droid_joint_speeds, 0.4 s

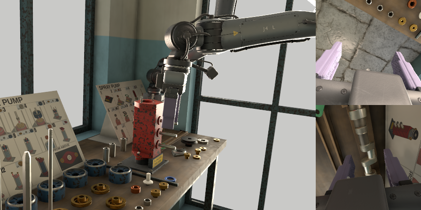R joints -8 22 9 67 -43 -55 -44, 313 -438 107, 0 0 -100, 96 -27 0, 56. L joints -42 6 -6 127 28 -81 -22, 199 276 274, 5 7 -100, -7 -100 -7, 94. Torso joints 736. Base. Camera 174 1028 452, 8 -98 -18, -99 -9 7

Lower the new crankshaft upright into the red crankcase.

[0.17, 0.01, -0.26, -0.47, 0.33, 0.29, -0.22, 0.40, 0.00, 0.00, 0.00, 0.00, 0.00, 0.00, 0.00, 0.00, 0.000, 0.000, 0.000, 0.000]
